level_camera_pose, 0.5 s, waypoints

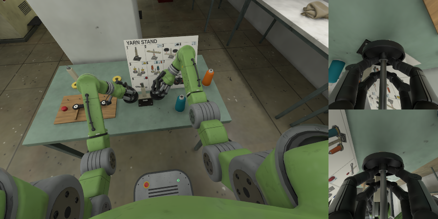R -48 566 477, -59 77 -24, 39 0 -92, 15, tips 18 -15 145, 18 15 145, -18 5 145, -18 -5 145. L -187 565 468, 46 76 46, -71 0 70, 14, tips 18 15 145, 18 -15 146, -18 -5 146, -18 5 146. Base. Camera 648, 0 85 53, 100 0 0
R488642369441577476539500408015t500500500i500500500m500500500r500500500 L453641367546576546429500570014t500500500i500500500m500500500r500500500 B500500500

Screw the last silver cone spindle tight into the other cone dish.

R488642370436576508489500401000t501522489i500471485m500471481r500529481 L453641366562576517473500596000t500481491i499532483m500531480r500469480
